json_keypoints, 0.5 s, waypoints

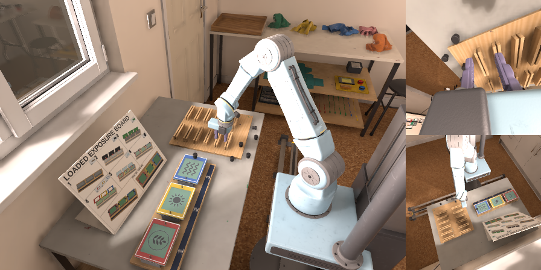R 439 -221 849, 1 0 -100, 99 -16 1, 35. Base. Camera 244 689 1665, 24 -72 -65, -95 -30 -1
{"arm": {"points": [437.6, -220.7, 968.7, 411.2, -216.4, 848.5, 465.9, -225.0, 848.9]}, "base": [0.0, 0.0, 0.000]}

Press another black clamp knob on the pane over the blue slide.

{"arm": {"points": [359.8, -303.0, 937.5, 332.3, -304.0, 817.5, 387.6, -303.7, 817.5]}, "base": [0.0, -0.3, 0.000]}
